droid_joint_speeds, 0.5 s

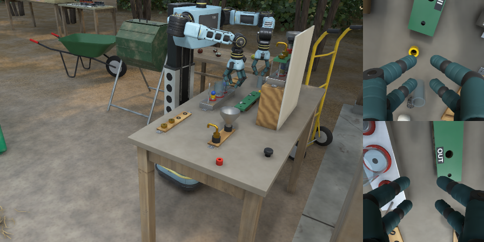R joints 103 53 -110 102 95 -78 45, 484 -241 975, 0 0 -100, 100 3 0, 33, tips 19 -25 131, 19 25 131, -19 24 131, -19 -24 131. L joints 92 21 -97 88 -88 83 -87, 484 39 975, 0 -1 -100, -90 -44 0, 17, tips 19 16 131, 19 -17 131, -19 -17 131, -19 17 131. Torso joints 736. Base. Camera 1223 -1497 1481, -58 67 -46, 75 67 3

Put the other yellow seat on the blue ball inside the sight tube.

[-0.01, -0.01, 0.00, -0.03, 0.01, 0.00, -0.02, 0.70, 0.000, 0.000, 0.000, 0.000, 0.000, 0.000, 0.000, 0.000, 0.000, 0.000, 0.000, 0.000, -0.01, -0.02, 0.00, -0.04, 0.00, 0.00, -0.02, 0.85, 0.000, 0.000, 0.000, 0.000, 0.000, 0.000, 0.000, 0.000, 0.000, 0.000, 0.000, 0.000, 0.000, -0.168, 0.060, 0.494]
